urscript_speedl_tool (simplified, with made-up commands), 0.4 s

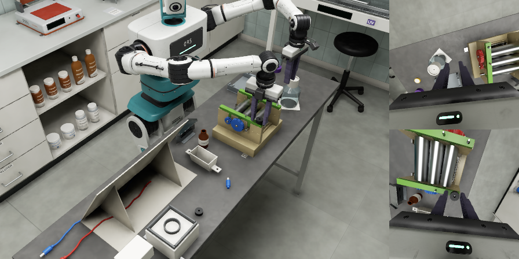R 253 954 1134, -1 100 0, 84 0 -54, 39. L 409 920 1363, 0 100 0, -69 0 -72, 30. Base. Camera 1122, 0 66 75, 100 0 0

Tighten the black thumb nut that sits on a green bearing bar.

right: speedl(in_tool([0.000, 0.000, -0.001, -0.01, 0.02, -1.99]), a=5)
right: rq_move(177)
left: speedl(in_tool([0.000, 0.000, 0.000, 0.00, 0.00, 0.00]), a=5)
left: rq_move(195)
set_base([0.000, 0.000, 0.000])
